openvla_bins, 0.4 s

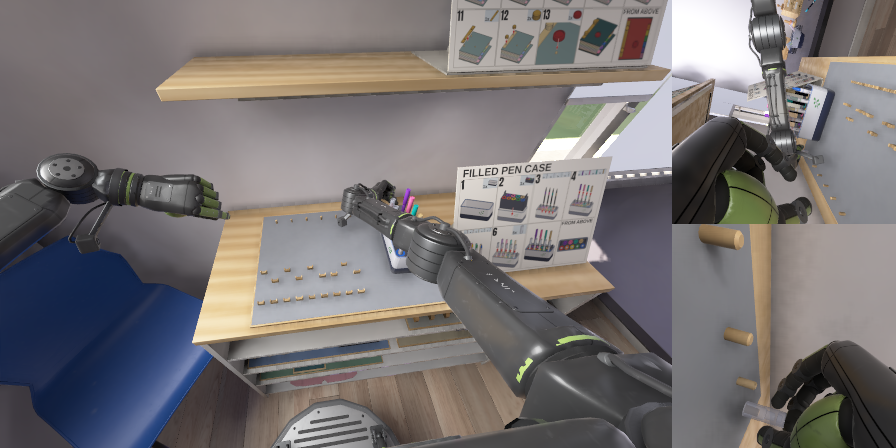R 202 -67 820, 85 32 41, -6 -72 69, 8, tips 19 28 125, 21 60 123, 5 43 114, -9 34 64, -20 35 59. L -257 -23 525, 36 17 92, -93 -1 37, 5, tips 22 -31 124, 21 -64 125, 5 -37 69, -9 -34 64, -20 -36 59. Base. Camera 585, 0 -70 -72

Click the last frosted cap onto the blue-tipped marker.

126 128 128 128 128 128 26 128 128 128 128 128 128 128 128 128 128 128 128 128 128 128 128 128 128 128 128 128 12 128 128 128 128 128 128 128 128 128 128 128 128 128 128 128 128 128 128
